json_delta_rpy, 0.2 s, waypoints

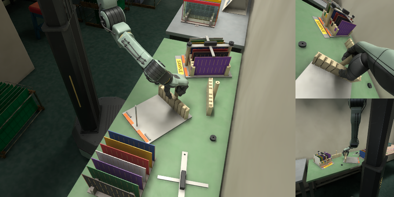R 461 -341 98, 4 1 -100, 87 50 4, 34, tips 20 31 148, 30 86 150, 7 82 149, -14 52 67. Base. Camera 307 -1108 901, 2 68 -73, 100 -3 -1

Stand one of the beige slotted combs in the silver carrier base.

{"arm": {"position": {"x": -0.6, "y": -0.2, "z": 37.2}, "rotation": {"roll": 0.1, "pitch": 0.0, "yaw": 0.0}, "grip": 0.43, "thumb": {"thumb_x": 0.0, "thumb_y": -9.7, "thumb_z": 0.6}, "index": {"index_x": 0.1, "index_y": 8.2, "index_z": 0.0}, "middle": {"middle_x": 0.5, "middle_y": 9.6, "middle_z": 0.0}, "ring": {"ring_x": 0.5, "ring_y": -2.5, "ring_z": 5.0}}}
